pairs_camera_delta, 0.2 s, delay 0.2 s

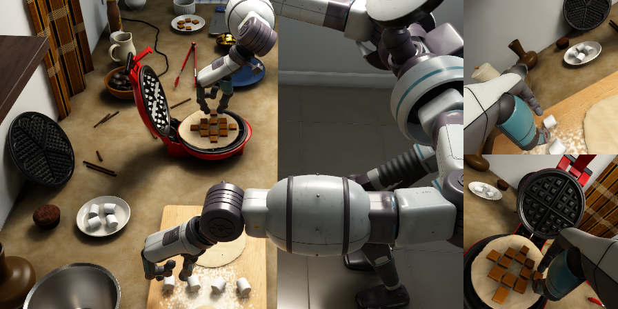R -53 -135 1491, -2 74 67, -100 -1 -2, 6, tips 21 39 153, 24 77 155, 8 55 87. L -130 257 1096, 0 74 67, 100 -2 2, 16, tips 21 -33 153, 23 -84 155, 9 -55 92. Camera 999, 0 -74 -67

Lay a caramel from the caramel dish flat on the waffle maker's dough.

R: position x=+0 y=+5 z=+4 grip=-6 thumb thumb_x=+1 thumb_y=+3 thumb_z=-1 index index_x=+1 index_y=-3 index_z=+0 middle middle_x=+0 middle_y=+0 middle_z=+0 | L: position x=+0 y=+0 z=+0 grip=+1 thumb thumb_x=+0 thumb_y=+0 thumb_z=+0 index index_x=-1 index_y=+0 index_z=+0 middle middle_x=+0 middle_y=+0 middle_z=+0
